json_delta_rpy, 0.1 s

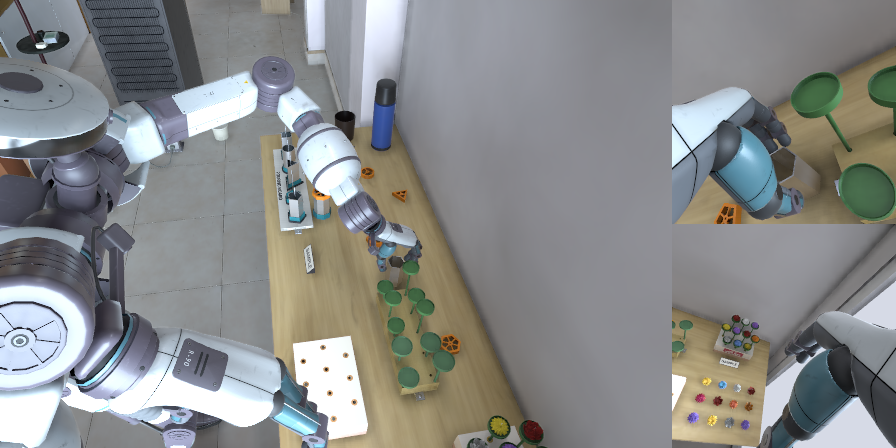R 407 -499 1447, 0 0 -100, 96 -27 0, 119, tips 21 -14 152, 30 130 154, 6 130 155. L 767 82 929, 0 0 -100, -98 -18 0, 61, tips 21 -17 153, 34 -98 155, 9 -99 154. Base. Camera 473 -688 1931, 10 68 -72, 99 -15 0

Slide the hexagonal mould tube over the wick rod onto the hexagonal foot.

{"left": {"position": {"x": 0.0, "y": 0.0, "z": -1.6}}}
